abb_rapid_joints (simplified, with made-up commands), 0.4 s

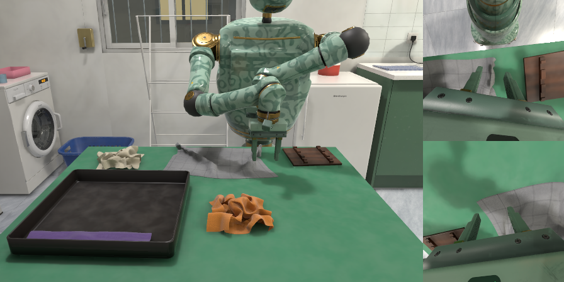R joints 65 6 -59 85 107 -141 -68, 495 -17 63, -1 -1 -100, 10 -100 1, 60. L joints 110 4 -115 113 123 -72 103, 307 -17 72, -20 0 -98, 28 96 -6, 48. Torso joints 282. Base. Camera 1457 -118 479, -93 -7 -36, -7 100 -1
T_ROB_R: MoveAbsJ [65.4,6.4,-59.1,85.2,106.6,-141.4,-68.1], v10, fine, tool0;
T_ROB_R: g_MoveTo 60.1;
T_ROB_L: MoveAbsJ [110.0,4.3,-115.3,112.7,123.0,-71.5,103.2], v10, fine, tool0;
T_ROB_L: g_MoveTo 47.5;
Set_torso [281.8];
Set_base [0.0,0.0,0.0];

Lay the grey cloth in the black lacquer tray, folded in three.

T_ROB_R: MoveAbsJ [61.1,3.4,-56.4,81.6,98.4,-139.1,-85.8], v80, fine, tool0;
T_ROB_L: MoveAbsJ [109.6,2.0,-118.1,110.9,122.9,-69.1,111.1], v50, fine, tool0;
Set_base [0.0,0.1,0.0];
